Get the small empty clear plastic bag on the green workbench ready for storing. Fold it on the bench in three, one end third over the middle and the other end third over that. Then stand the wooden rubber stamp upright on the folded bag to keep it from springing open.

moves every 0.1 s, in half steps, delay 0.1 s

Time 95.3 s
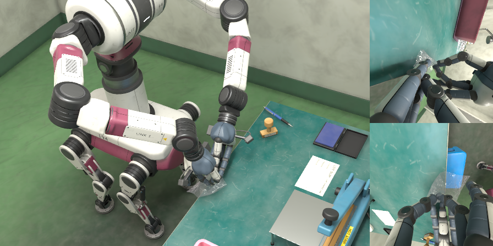C544 R488805500526596503418521553000t500502641i523577645m500517650r477589640e403715500 L491805514466553422479415452000t500478643i523490656m500467658r477491656e518744632

R496502506491500485500 Lm500528496
R496502506495500490500 Lm500541491
Lm500543490
Lm500543490
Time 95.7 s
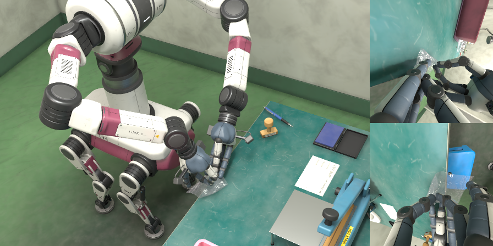C544 R488805501535593498420531552000t500500642i523577645m500514649r477589640e397714499 L491805514466553422480415451000t500479643i523490656m500469658r477491656e518744632

Lm500545489
Lm500547487
Lm500550486
Lm500530495
R500498500 Lm500522498
Lm500520498
Lm500525497
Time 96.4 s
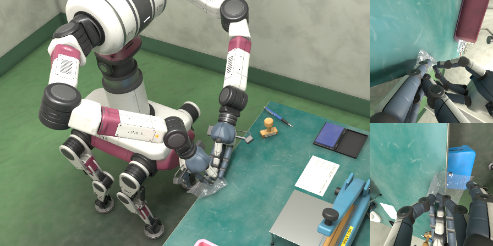C544 R487805501535593498420531552000t500500642i523577645m500514649r477589640e396714499 L491805514466553422479415451000t500479643i523490656m500469658r477491656e518744632

R500500500i500501500 Lm500529496
Rt500498500i500508496m500486493r500504497 Lm500531495
Rt500487502i500517491m500497496r500505496 Lm500529495
Rt500481503i500516491m500504498r500511491 Lm500531494
